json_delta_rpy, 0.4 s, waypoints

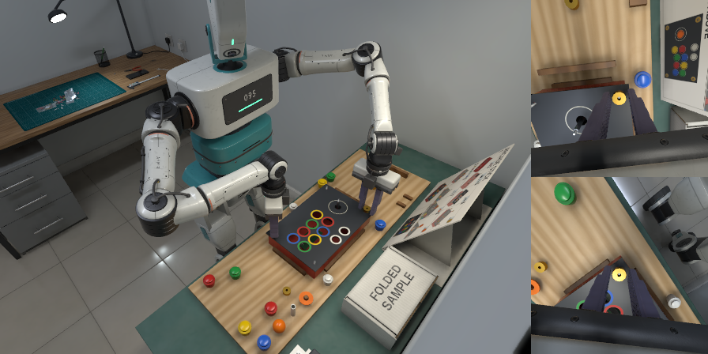R 364 -133 888, -1 0 -100, -70 72 0, 31. L 530 136 888, 0 0 -100, 100 2 0, 31. Base. Camera 813 -588 1681, -54 51 -67, 72 70 -4

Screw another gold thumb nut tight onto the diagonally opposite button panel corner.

{"right": {"position": {"x": 0.1, "y": -0.2, "z": 0.1}, "rotation": {"roll": 0.0, "pitch": 0.0, "yaw": 17.1}, "grip": 0.11}, "left": {"position": {"x": -0.2, "y": 0.6, "z": -0.2}, "rotation": {"roll": -0.1, "pitch": 0.0, "yaw": 17.1}, "grip": 0.13}, "base": {"forward": -0.1, "left": 0.0, "turn_left": 0.0}}
